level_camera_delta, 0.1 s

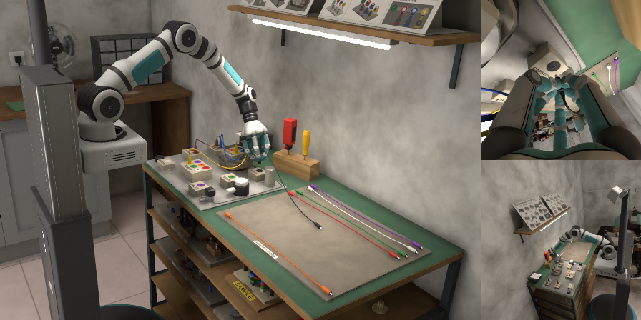R 95 721 1771, 25 88 -41, 45 -48 -75, 5, tips 0 -11 141, 10 -4 146, 7 7 144, -7 8 144, -11 -4 146. Base. Camera 817, 1 38 92, 100 -2 0

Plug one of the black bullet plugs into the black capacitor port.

R500500499500500500526t500522483i459514455m475468458r525468459l540513456 B500500500
